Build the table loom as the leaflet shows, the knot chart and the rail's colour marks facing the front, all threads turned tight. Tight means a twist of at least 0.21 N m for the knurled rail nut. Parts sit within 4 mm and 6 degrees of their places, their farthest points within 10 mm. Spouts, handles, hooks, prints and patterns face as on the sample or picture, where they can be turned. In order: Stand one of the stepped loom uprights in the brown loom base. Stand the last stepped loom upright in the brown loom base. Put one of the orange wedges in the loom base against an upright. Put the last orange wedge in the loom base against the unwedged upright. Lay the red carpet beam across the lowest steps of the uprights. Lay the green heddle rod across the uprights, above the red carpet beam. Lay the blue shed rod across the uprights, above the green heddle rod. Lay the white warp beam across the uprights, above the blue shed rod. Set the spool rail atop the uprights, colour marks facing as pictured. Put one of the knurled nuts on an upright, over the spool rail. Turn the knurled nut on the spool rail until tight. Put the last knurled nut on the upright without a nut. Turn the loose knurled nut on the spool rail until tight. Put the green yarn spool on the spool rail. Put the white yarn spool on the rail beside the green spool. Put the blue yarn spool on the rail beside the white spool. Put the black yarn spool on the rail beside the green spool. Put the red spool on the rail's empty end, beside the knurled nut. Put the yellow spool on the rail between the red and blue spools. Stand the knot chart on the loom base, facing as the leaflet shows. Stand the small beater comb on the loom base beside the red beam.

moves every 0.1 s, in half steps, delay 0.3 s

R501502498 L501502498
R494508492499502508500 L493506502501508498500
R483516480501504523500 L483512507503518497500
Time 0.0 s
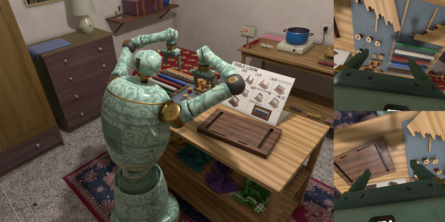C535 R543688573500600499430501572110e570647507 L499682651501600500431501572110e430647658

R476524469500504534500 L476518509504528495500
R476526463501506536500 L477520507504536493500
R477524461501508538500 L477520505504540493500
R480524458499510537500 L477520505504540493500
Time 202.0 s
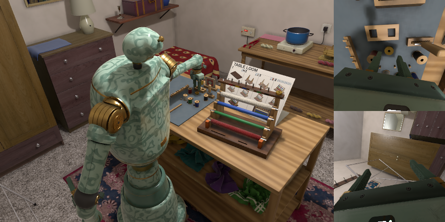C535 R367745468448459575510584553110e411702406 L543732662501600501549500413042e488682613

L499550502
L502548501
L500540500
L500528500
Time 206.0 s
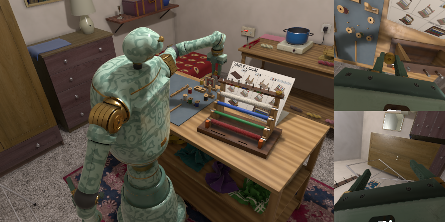C535 R367745468448459575510584553110e411702406 L567676602501600501574500432027e502648625

L513508473500498500500e526498491
L506512489e511498497
Le504496499
L500504500
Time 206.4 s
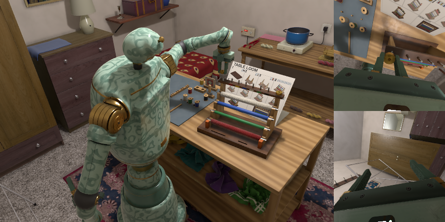C535 R367745468448459575510584553110e411702406 L573669588501600501577499437027e514643623

hold
hold
hold
hold
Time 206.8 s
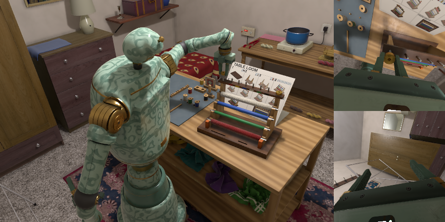C535 R367745468448459575510584553110e411702406 L573670587501600501578499437027e515643623

L500506500
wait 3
L503518499
L505532497497500501500
L504534499
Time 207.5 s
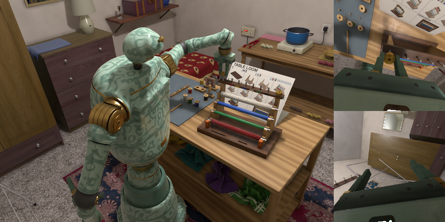C535 R367745468448459575510584553110e411702406 L573670587501600501578499437027e515643623

L502528501
L500524500e501510498
L499520497e501512498
L501514498e503504499
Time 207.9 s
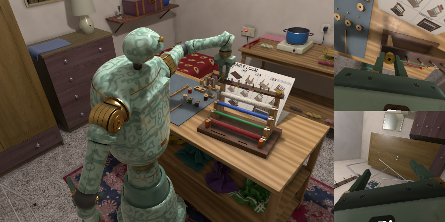C535 R367745468448459575510584553110e411702406 L574675586500600500578499437027e514645623

Le503502499
hold
hold
L499508497500540500500
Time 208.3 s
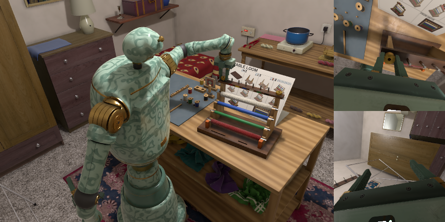C535 R367745468448459575510584553110e411702406 L574677587501600500578499437027e514647623

L499508497498582499500
L499508497498604499500
L499510497498612499500
L501508498498616499500e505506497
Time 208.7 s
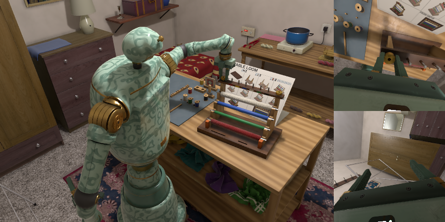C535 R367745468448459575510584553110e411702407 L574677587501600500571500430027e514648622

L501508498498616499500e502494501
L499508497498616499500e502492501
L499508497498614499500e500498500
L501508498498614499500e503504499
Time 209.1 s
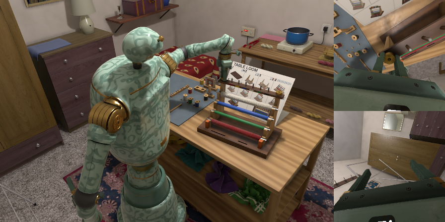C535 R366745468448459575510584553110e411702406 L574677587501600500501500400027e515651622

L501508498498612499500
L501508498498594499500
L501510498498570499511
L501510498498538499500
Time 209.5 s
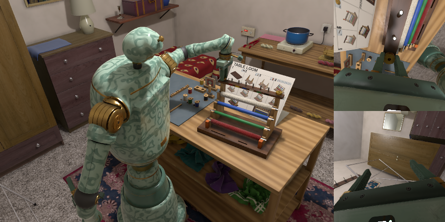C535 R367745468448459575510584553110e411702406 L574677587501600500428501431027e515651622

L501508498500514500500
hold
L500502500500494500500
L500502500500460500500
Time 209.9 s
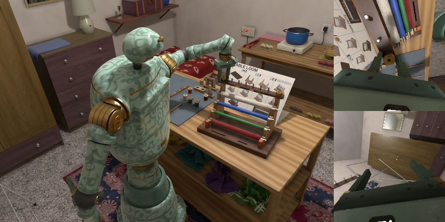C535 R367745468448459575510584553110e411702406 L574678586501600500403501475038e516654621

L500504500500424500500
L500502500500402500500
L500502500500394500500
L501502503500390500500
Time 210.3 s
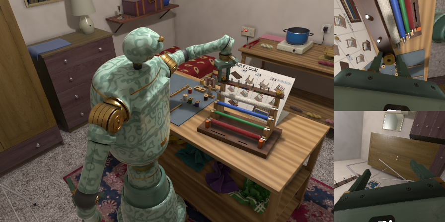C535 R367745468448459575510584553110e411702406 L574678586501600500406501465038e516653621

L502504501502390501500
L502504501502390501500
L500502500500390500500
L500502500500390500500e499490502
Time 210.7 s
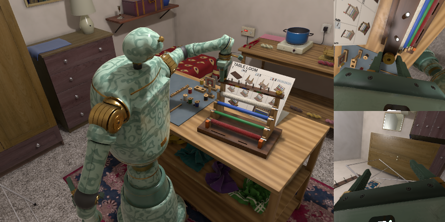C535 R367745468448459575510584553110e411702406 L574678586501600500454500411038e514649622

L500504500500390500500
L500504500500390500500e505498497
L500504500499390502500
L500504500499390502500e504496499
